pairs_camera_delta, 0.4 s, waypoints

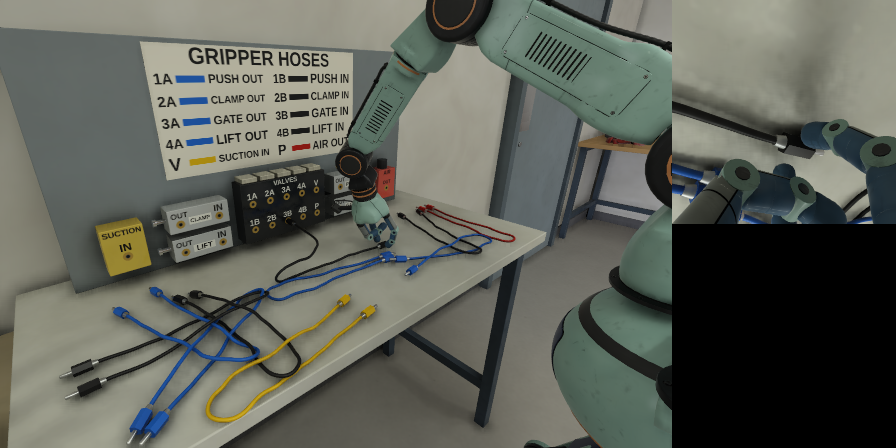R 113 49 926, 29 79 54, 75 -54 39, 33, tips 0 28 102, 20 11 147, -19 11 147. Base. Camera 413, -1 -93 -37

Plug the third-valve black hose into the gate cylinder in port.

position x=+0 y=+9 z=+3 rotation rx=+0.1 ry=+0.1 rz=+0.1 grip=-1 thumb thumb_x=+0 thumb_y=+0 thumb_z=+0 index index_x=+0 index_y=+0 index_z=+0 middle middle_x=+0 middle_y=+0 middle_z=+0 | base forward=+0 left=+0 turn_left=+0.0
